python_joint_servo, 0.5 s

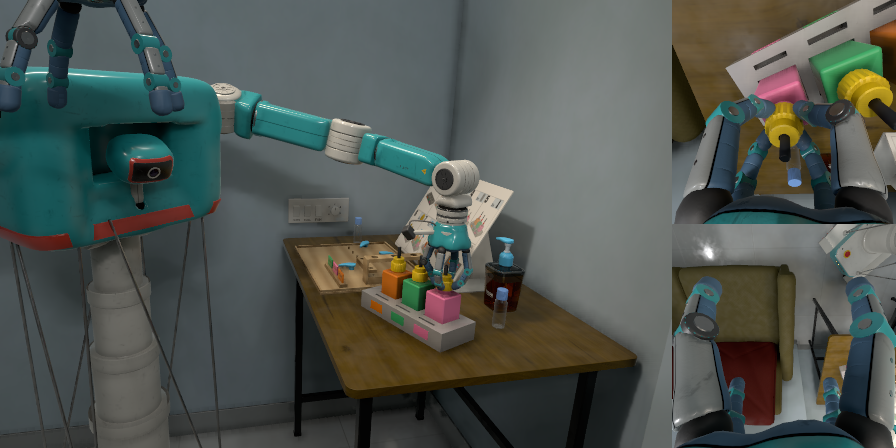R joints 110 63 -83 71 -68 106 123, 512 -320 1216, 0 0 -100, 0 100 0, 126, tips 0 -73 123, 72 0 123, 0 72 123, -72 0 123. L joints 71 38 -66 43 -98 82 -164, 610 325 869, 0 -1 -100, -100 3 0, 26, tips 0 20 123, 20 0 122, 0 -20 122, -20 0 123. Torso joints 459. Base. Camera 895 -562 1222, -51 82 -26, 84 53 3
right.servo_j([1.926, 1.108, -1.441, 1.241, -1.185, 1.845, 2.146])
right.gripper.move(0.126)
right.move_thumb(0.000, -0.073, 0.123)
right.move_index(0.072, 0.000, 0.123)
right.move_middle(0.000, 0.072, 0.123)
right.move_ring(-0.072, 0.000, 0.123)
left.servo_j([1.242, 0.664, -1.155, 0.756, -1.706, 1.428, -2.856])
left.gripper.move(0.026)
left.move_thumb(0.000, 0.020, 0.123)
left.move_index(0.020, 0.000, 0.122)
left.move_middle(0.000, -0.020, 0.122)
left.move_ring(-0.020, 0.000, 0.123)
torso.move(0.459)
base.move(0.000, 0.000, 0.000)

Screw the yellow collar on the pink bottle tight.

right.servo_j([1.926, 1.106, -1.441, 1.239, -1.186, 1.845, 2.145])
left.servo_j([1.243, 0.666, -1.157, 0.762, -1.705, 1.429, -2.870])
left.gripper.move(0.013)
left.move_thumb(0.000, 0.016, 0.121)
left.move_index(0.015, 0.000, 0.120)
left.move_middle(0.000, -0.015, 0.120)
left.move_ring(-0.015, 0.000, 0.121)
